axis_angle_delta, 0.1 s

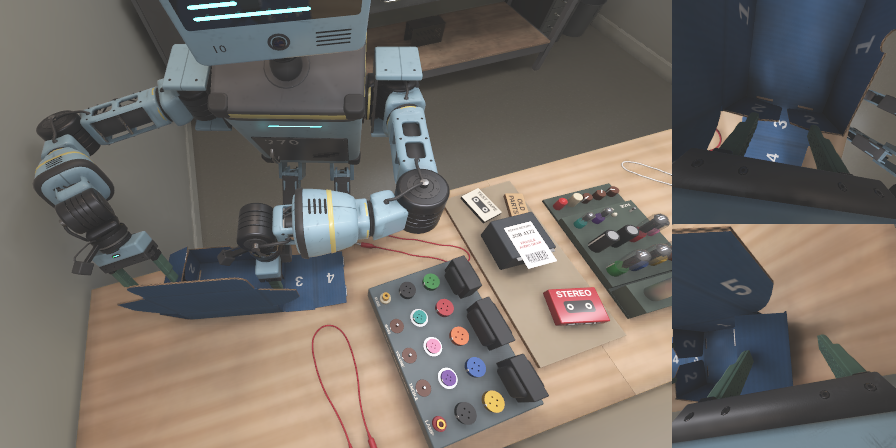R 518 -304 110, 38 31 -87, 24 -94 -23, 90. L 468 -22 89, 1 0 -100, -99 -13 -1, 69. Base. Camera 744 155 795, -50 -6 -86, -6 100 -3

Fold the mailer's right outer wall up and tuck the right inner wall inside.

right position: 0.0 0.2 0.0; rotation: 0.68 0.19 0.70 0.7; gripper: 9.0
left position: -0.2 0.0 -0.9; rotation: 0.83 0.45 -0.32 0.3; gripper: 6.9
base: 0.0 0.0 0.0
